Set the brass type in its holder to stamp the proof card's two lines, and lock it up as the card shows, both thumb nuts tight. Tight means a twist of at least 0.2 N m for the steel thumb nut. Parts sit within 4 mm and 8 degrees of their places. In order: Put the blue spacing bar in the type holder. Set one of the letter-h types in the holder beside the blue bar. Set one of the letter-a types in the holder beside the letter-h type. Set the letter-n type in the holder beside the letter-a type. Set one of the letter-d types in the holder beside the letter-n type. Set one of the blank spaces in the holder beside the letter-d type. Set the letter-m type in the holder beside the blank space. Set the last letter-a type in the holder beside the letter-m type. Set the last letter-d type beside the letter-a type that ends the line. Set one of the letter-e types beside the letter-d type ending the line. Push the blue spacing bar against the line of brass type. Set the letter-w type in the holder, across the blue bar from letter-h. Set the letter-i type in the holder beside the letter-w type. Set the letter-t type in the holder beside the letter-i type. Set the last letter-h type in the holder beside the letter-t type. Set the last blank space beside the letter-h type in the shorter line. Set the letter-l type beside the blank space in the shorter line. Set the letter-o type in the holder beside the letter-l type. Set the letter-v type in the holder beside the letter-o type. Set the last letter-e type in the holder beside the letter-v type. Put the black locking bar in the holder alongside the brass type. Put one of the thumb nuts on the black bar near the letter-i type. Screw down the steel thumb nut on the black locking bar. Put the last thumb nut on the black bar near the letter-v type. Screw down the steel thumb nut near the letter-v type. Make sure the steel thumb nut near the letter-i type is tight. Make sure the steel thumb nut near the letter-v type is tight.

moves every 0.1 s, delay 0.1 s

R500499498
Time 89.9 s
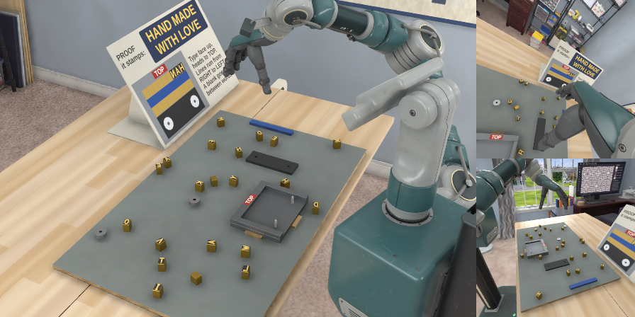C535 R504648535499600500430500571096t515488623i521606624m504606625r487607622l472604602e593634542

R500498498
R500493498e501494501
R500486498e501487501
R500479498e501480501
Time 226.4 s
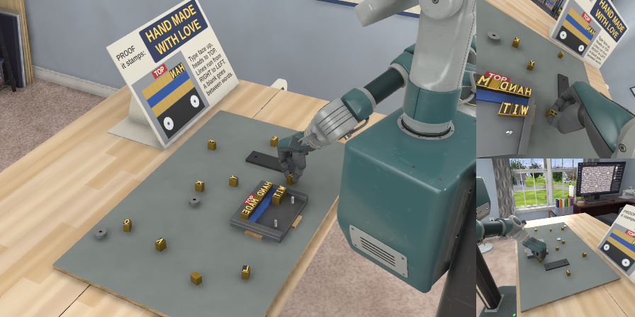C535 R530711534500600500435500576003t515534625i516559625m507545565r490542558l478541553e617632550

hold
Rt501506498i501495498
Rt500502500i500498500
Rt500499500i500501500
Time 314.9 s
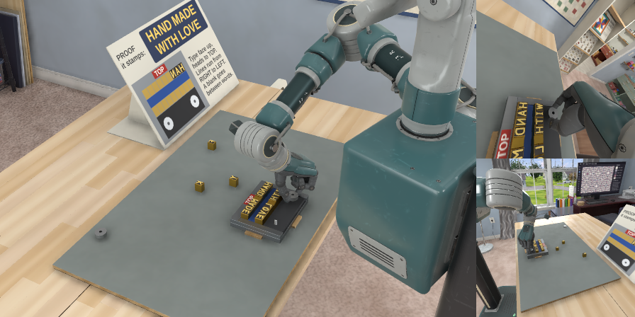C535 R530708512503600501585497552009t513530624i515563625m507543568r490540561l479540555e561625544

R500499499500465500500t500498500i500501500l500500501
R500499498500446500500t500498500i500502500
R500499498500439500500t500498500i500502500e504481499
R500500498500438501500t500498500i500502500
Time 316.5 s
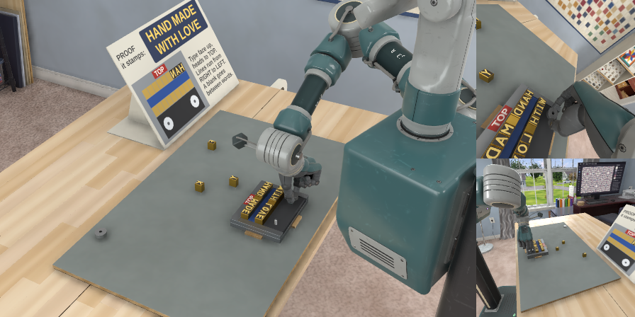C535 R530708512502600502560497580009t511529624i515563626m506544570r490540562l479539556e561623544

R499499500500527499500t500499500i500499500m500500502r500500502l500500501
R499499500500496500500i500501500m500500502r500500502
R500499499500466501500t500499500i500501500e497490497
R500499498500446501500t501498500i500502500
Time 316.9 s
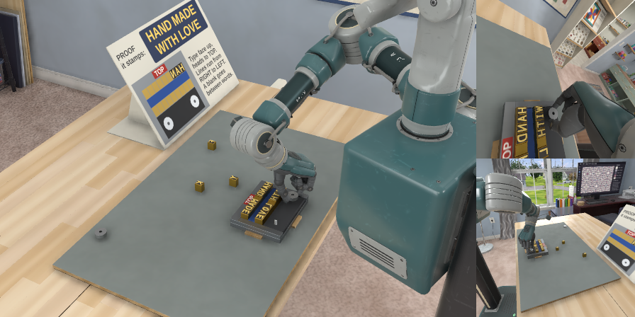C535 R530708513503600501586497551012t510527624i515565626m506543571r490540562l479539556e561626544

R501499498501439500500t501497500i500502500
R501499498501451500500t501496500i500504500
R501499498500474500500t501498500m500500501r500500501l500500501
R499500498500493500500t502500500m500500502r500500502l500500502
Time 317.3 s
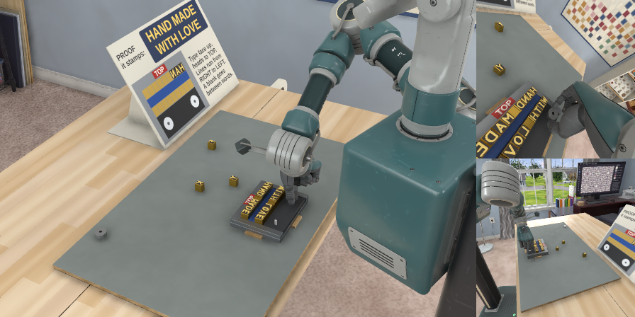C535 R530708513501600503528497596016t512525624i515567626m506544571r490540563l479539556e562620544

Rm500500502
Rt503501500m500500502r500500502l500500502
R500500499500488500500t502500500e504494500
R501501499500465501500m500500501r500500501
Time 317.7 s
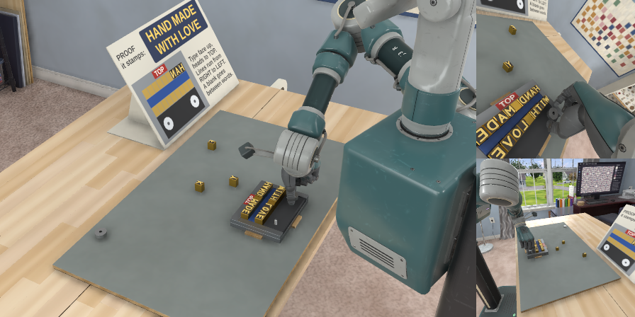C535 R529708512501600503522497598017t514524624i515570626m506544573r490540565l479539558e563620544

R501501498500459501500t500505500i500493499m500500501
R501500498500475501500r500500501
hold
R499500499501499500500t500499500i500495500
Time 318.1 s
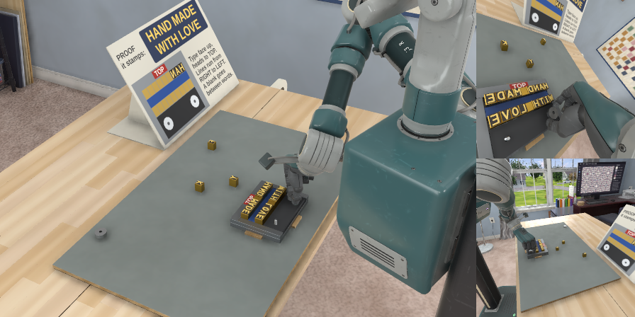C535 R530708512499600503480497598012t515527624i515565625m506543574r490540566l479539559e568615545

R499500498501512500500t501505499i501496499
R500500499500536500500t502511497i502492497m500500497r500500497l500500498e482512496
R499500499499555500500t502516496i502488496l501500497
R499500498500562500500m500500497r500500497
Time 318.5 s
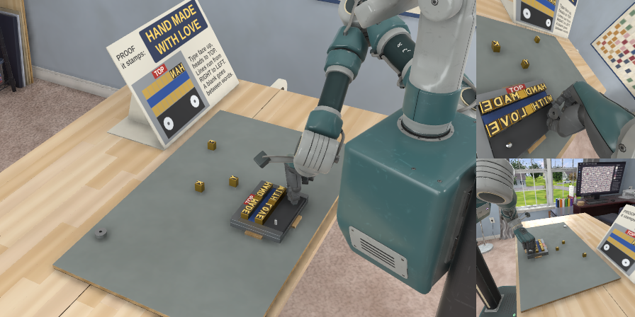C535 R530708513499600503500497600010t514528624i516563625m506543574r490540566l479539559e565618544

R500500499500562500500t503514496m500500497r500500497l501501498e491517498
R500500499500562500500i501487496m500500497r500500497l500500498e496503499
R500499499500550500500t502506498i501493498m500500499r500500499l500500499
R500499499500527500500t499500500i501500500m500500502r500500502l500499501
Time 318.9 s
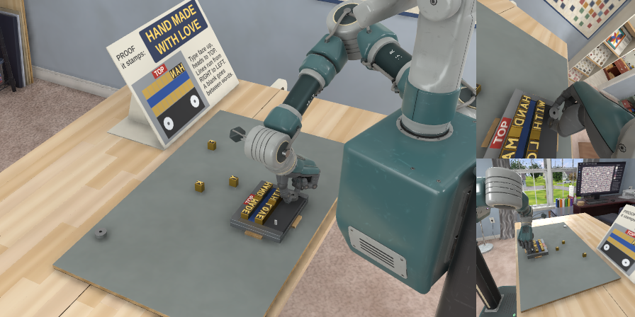C535 R529709513501600502576498565009t513529624i515563625m506544570r490540562l479540556e560624543

R500499499500495500500t500499500i501501500m500500502r500500502
R500499498500465500500t500499500i500502500e495489496
R500499498500446500500t500498500i499502500
R500499498500439500500t500498500i500502500
